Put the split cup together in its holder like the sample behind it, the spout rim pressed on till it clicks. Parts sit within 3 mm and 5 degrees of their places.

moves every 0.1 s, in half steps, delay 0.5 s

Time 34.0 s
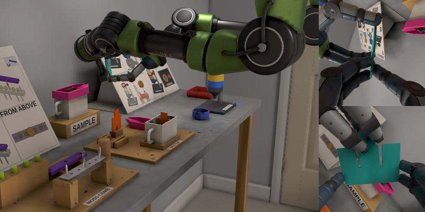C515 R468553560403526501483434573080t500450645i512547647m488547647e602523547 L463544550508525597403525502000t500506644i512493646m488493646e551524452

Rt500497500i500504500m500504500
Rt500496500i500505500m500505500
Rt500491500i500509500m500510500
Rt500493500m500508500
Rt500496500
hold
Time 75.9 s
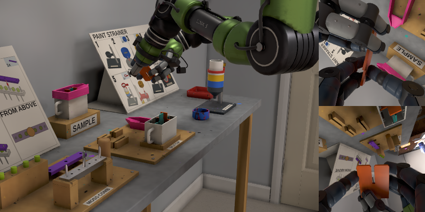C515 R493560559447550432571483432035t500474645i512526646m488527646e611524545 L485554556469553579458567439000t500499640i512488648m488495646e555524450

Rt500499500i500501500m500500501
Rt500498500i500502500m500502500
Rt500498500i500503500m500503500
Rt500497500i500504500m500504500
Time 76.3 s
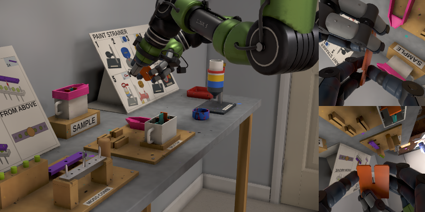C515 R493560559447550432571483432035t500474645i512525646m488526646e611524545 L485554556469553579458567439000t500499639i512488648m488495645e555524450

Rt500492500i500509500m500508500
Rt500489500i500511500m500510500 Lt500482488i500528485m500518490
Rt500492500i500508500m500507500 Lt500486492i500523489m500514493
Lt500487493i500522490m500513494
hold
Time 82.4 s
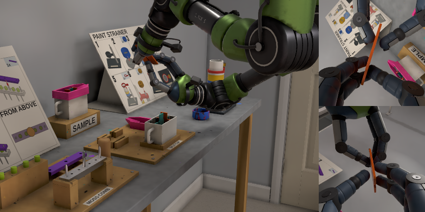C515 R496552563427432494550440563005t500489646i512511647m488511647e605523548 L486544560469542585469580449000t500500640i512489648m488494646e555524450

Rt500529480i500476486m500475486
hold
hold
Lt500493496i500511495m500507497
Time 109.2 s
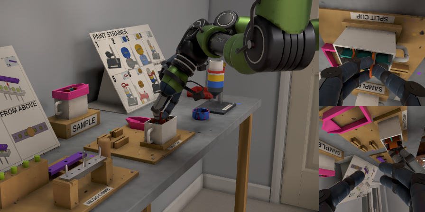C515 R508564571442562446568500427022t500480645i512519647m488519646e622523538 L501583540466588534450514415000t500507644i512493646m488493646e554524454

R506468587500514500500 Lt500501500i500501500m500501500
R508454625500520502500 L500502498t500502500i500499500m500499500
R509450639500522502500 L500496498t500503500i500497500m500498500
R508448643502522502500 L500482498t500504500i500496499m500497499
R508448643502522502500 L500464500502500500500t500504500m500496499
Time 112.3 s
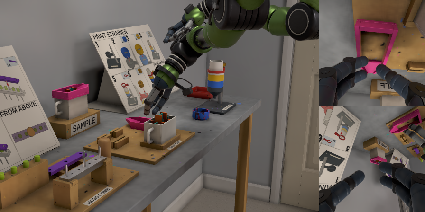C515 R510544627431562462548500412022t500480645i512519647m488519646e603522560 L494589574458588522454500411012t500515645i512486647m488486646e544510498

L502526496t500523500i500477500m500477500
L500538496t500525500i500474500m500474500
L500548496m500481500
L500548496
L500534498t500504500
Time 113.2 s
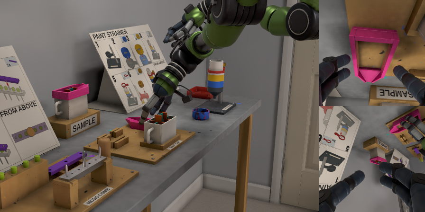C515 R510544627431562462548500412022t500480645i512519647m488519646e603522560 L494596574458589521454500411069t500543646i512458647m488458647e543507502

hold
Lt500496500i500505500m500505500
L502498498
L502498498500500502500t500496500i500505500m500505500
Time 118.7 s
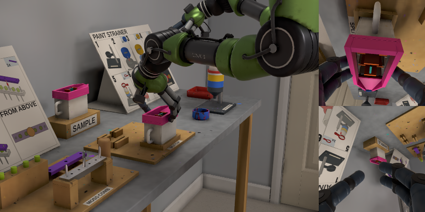C515 R510544627431562462548500412022t500480645i512519647m488519646e603522560 L501583543524588542411502546053t500535644i512465646m488465646e559524446

L502522496496500500500
L502510496
L502498496
L502490496
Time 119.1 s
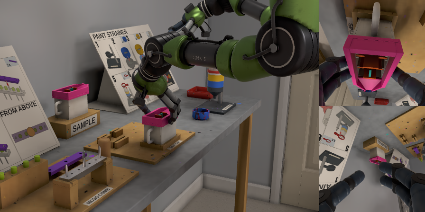C515 R510544627431562462548500412022t500480645i512519647m488519646e603522560 L501585544524587543411501546053t500534644i512464646m488464646e558524446

L502490496
L502490496
hold
hold
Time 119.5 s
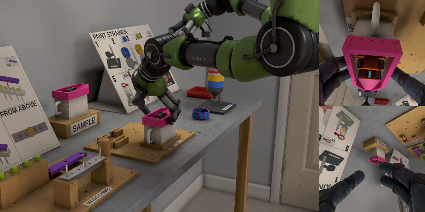C515 R510544627431562462548500412022t500480645i512519647m488519646e603522560 L501585544524587543411502546053t500533644i512463646m488463646e558524447

hold
hold
L500504498
L500506498
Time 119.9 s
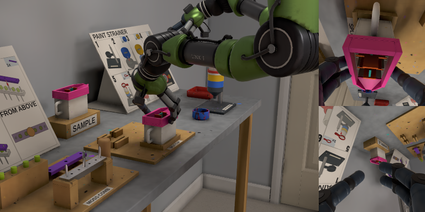C515 R509544627431562462548500412022t500480645i512519647m488519646e603522560 L501584544524588541411503546053t500533644i512463646m488463646e558524446

L500506498
hold
L502500498
L502500498
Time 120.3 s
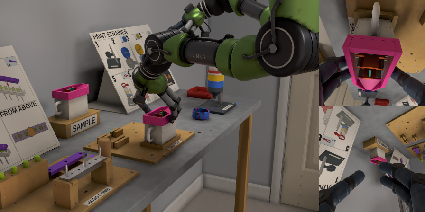C515 R510544627431562462548500412022t500480645i512519647m488519646e603522560 L501583543524588541411502546053t500533644i512463646m488463646e558524446

hold
hold
hold
hold
L502502498
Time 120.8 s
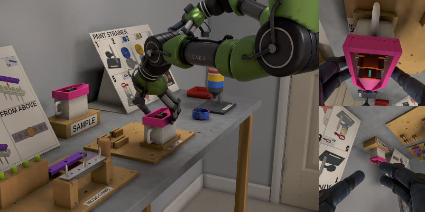C515 R510544627431562462548500412022t500480645i512519647m488519646e603522560 L501584544524588542411502546053t500533644i512463646m488463646e558524446

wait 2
Lt500476494i500522496m500522496
Lt500492498i500508499m500508499
L502500498t500501500i500499500m500499500
L502494498t500502500i500498500m500498500
L500476498502500500500t500503500i500497500m500497500
L498454496504498498500t500503500i500496500m500496500
L491428489514494495500t500514501i500488500m500488500
L483412481525488492500i500490500m500491500
L464408466535480488500i500493500
L447410450539472487500i500498500
L428422435539466487500
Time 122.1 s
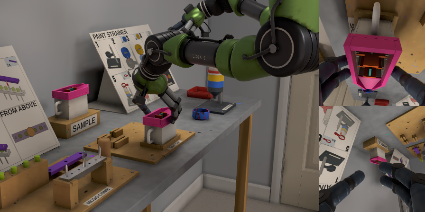C515 R510544627431562462548500412022t500480645i512519647m488519646e603522560 L501583544524588542411502546059t500537644i512460646m488461646e558524446

L417432426537462488500
L407444420533460490500t500500501
L409454422528462494500
L434470441520472495500
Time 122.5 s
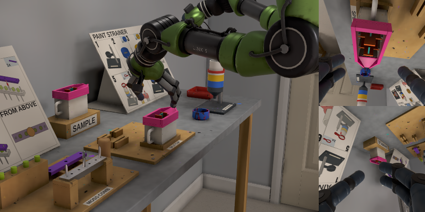C515 R510544627431562462548500412022t500480645i512519647m488519646e603522560 L498570541524581554408501540081t500549645i512451647m488452646e562523443

L462482465
hold
hold
hold
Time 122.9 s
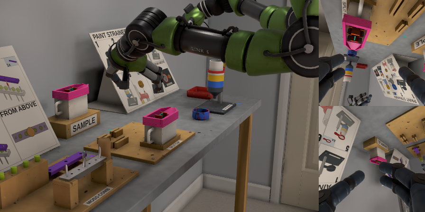C515 R510544627431562462548500412022t500480645i512519647m488519646e603522560 L485560530517567572402501522082t500550645i512451647m488451646e568523442

hold
hold
hold
hold
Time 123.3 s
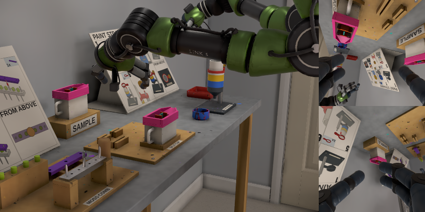C515 R510544627431562462548500412022t500480645i512519647m488519646e603522560 L478557525510561578401501512082t500550646i512451647m488451646e569523444

hold
hold
hold
hold
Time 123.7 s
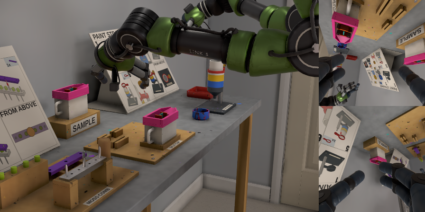C515 R510544627431562462548500412022t500480645i512519647m488519646e603522560 L478557525510561578401501512082t500550646i512451647m488451646e569523444

hold
hold
hold
hold
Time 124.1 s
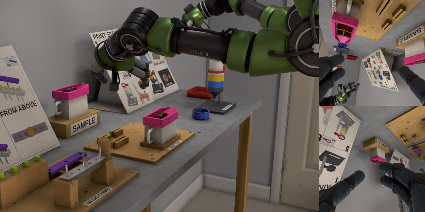C515 R510544627431562462548500412022t500480645i512519647m488519646e603522560 L478557525510562578401501512082t500550646i512451647m488451646e569523444

done
